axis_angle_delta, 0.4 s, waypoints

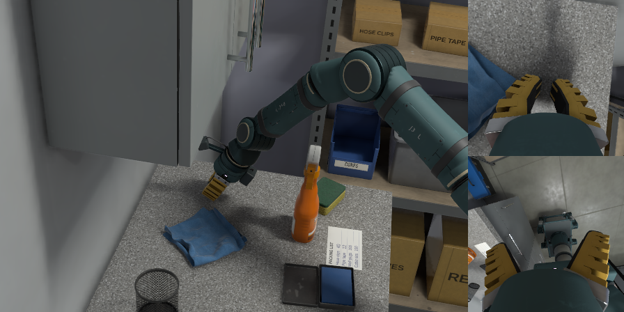R 459 75 248, 0 0 -100, 0 -100 0, 87. L 324 780 30, -1 47 -88, 100 3 1, 15. Camera -905 384 1058, 78 22 -59, 31 -95 5

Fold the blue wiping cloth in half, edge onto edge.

right position: 0.0 0.0 0.0
left position: -3.7 -1.5 3.8; rotation: -1.00 -0.03 0.02 27.5; gripper: 1.3
